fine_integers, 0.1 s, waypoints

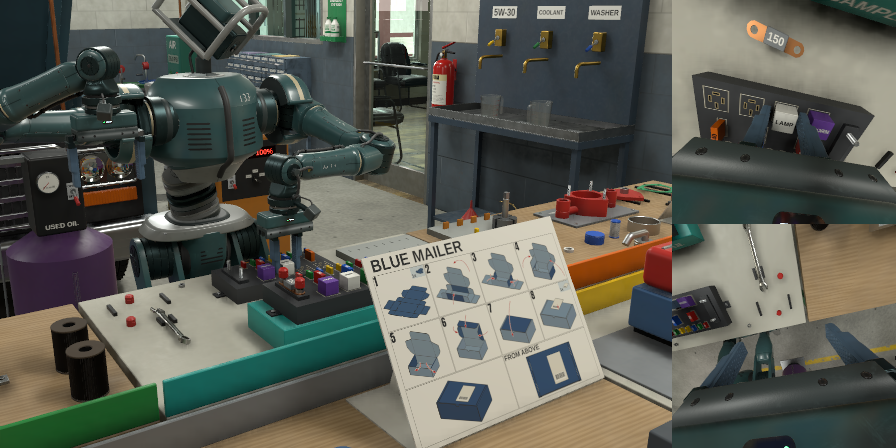R 336 -338 1125, 1 0 -100, -2 -100 0, 110. L 421 -6 904, 0 0 -100, -2 -100 0, 38. Base. Camera 1672 -718 1431, -79 53 -29, 56 83 0
33613,-33836,112509,31392,-272,96,11000,42085,-605,90370,-31372,279,-59,3771,0,0,0

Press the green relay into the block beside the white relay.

33634,-33773,112484,31393,-276,96,11000,42081,-610,90965,-31352,200,-136,3771,7,39,3
